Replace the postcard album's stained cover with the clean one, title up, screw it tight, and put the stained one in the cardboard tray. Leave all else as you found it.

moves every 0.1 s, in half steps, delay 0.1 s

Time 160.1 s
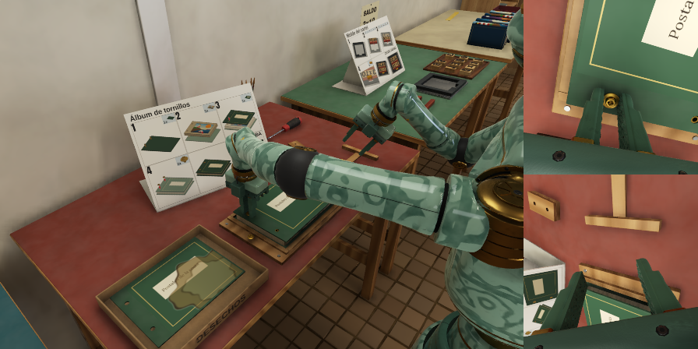C535 R564650503455585527573553456054e644651490 L484670450500600500578500437016e514594388

L502498499502600499500
L502498499502610499500e496508495
L500498500502612499500
L500498500502614499500
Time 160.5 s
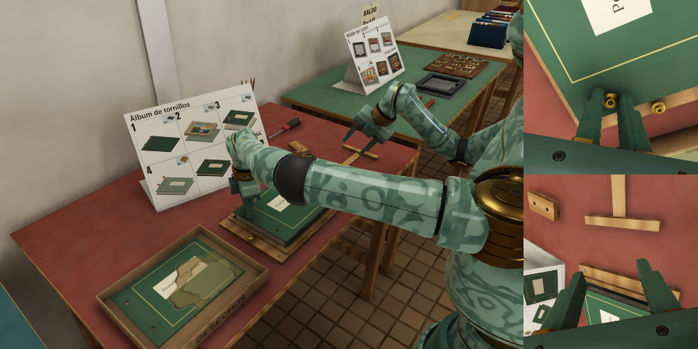C535 R564650503455585527573553456054e644651490 L484670450500600500516500401016e513596387

L500498500502614499500
L500498500502612499500
L500496500502612499500e499508496
L500496500502612499500
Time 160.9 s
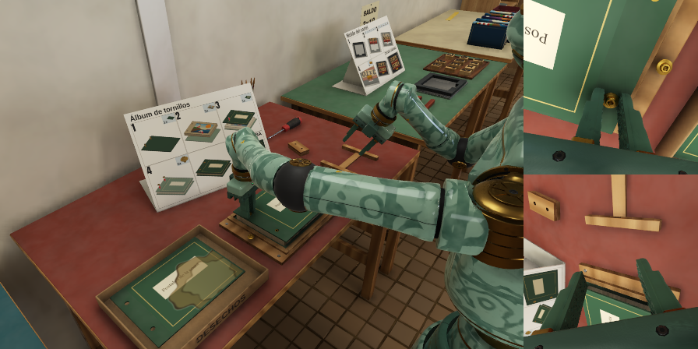C535 R564650503455585527573553456054e644651490 L484670450500600499437500422016e513600386

L500496500502612499500
L502496499502614499500
L502496499502614499500
L502496499500612500500e502506499
